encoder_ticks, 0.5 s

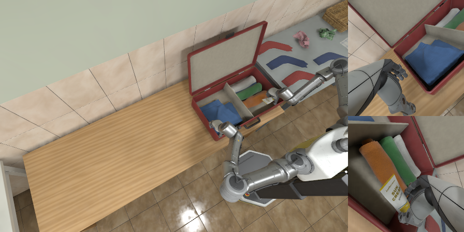R joints 87 58 -113 133 47 -80 94, 519 -234 123, -22 -40 -89, 97 0 -24, 39, tips 14 21 134, 25 77 136, 7 75 136, -11 70 132. L joints 79 102 -95 140 64 -51 58, 482 378 231, -20 3 -98, -97 14 21, 74, tips 11 -6 134, 24 -96 135, 7 -96 135, -11 -96 131. Torso joints 743. Base. Camera 268 860 1459, 35 -20 -92, -49 -87 1
3036,2705,762,3560,2578,1133,3122,39,14,21,134,25,77,136,7,75,136,-11,70,132,2948,3203,966,3639,2776,1473,2709,74,11,-6,134,24,-96,135,7,-96,135,-11,-96,131,743,0,0,2048

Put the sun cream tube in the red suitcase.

2972,2663,746,3507,2526,1146,3136,24,14,32,132,24,70,135,7,73,135,-11,70,132,2949,3204,967,3639,2779,1472,2707,74,11,-6,134,25,-96,135,7,-96,135,-11,-97,132,742,0,0,2048
